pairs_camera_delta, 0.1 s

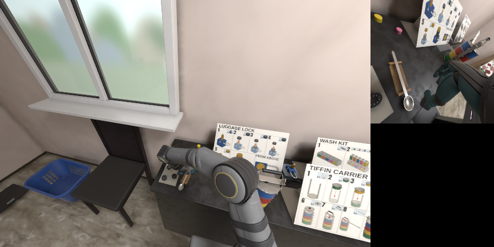R 7 276 673, -7 81 59, 99 0 12, 25, tips 13 14 90, 13 65 91, 5 37 63. Base. Head 13 35. Camera 734, 0 -82 -57

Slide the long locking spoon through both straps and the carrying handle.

position x=-30 y=+56 z=+18 rotation rx=-1.3 ry=+8.0 rz=+0.3 grip=-1 thumb thumb_x=+0 thumb_y=+0 thumb_z=+0 index index_x=-1 index_y=+0 index_z=+0 middle middle_x=+0 middle_y=+0 middle_z=-1 | base forward=+0 left=+0 turn_left=+0.0 | head pan=-0.1 tilt=+0.0
